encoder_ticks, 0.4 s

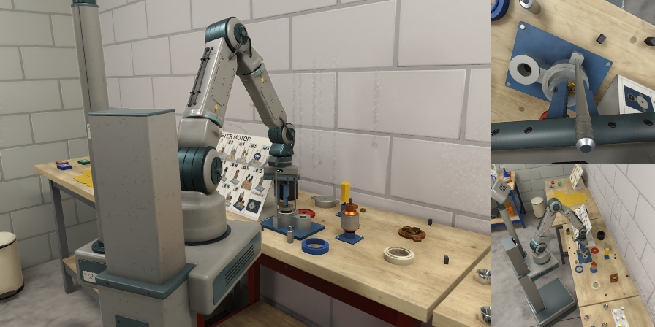R joints -4 29 -20 124 14 34 -31, 441 -95 86, -9 -1 -100, -8 100 0, 15. Torso joints 579. Base. Camera -725 -473 500, 89 39 -22, 39 -92 -3
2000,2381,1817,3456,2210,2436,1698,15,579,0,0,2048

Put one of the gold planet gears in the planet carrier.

2001,2382,1818,3456,2211,2434,1697,30,579,0,0,2048
